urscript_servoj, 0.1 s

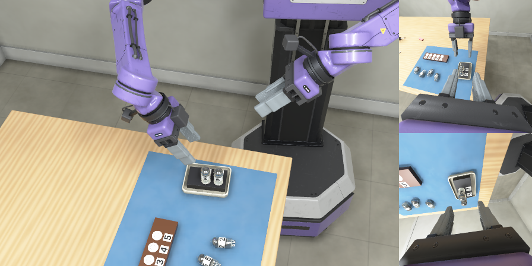R joints 96 61 79 75 -29 -92 -49, 575 -327 125, 4 50 -86, -100 7 0, 57. L joints 122 5 58 78 -5 -37 123, 541 -171 241, 11 -75 -65, -97 6 -24, 34. Torso joints 752. Camera 1299 -220 1019, -65 -8 -76, -8 100 -3
servoj([1.6782, 1.0596, 1.3865, 1.3154, -0.5066, -1.6094, -0.8470]) # right
rq_move(101) # right
servoj([2.1354, 0.0906, 1.0086, 1.3657, -0.0860, -0.6381, 2.1437]) # left
rq_move(161) # left
set_torso([0.752])

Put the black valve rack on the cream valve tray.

halt
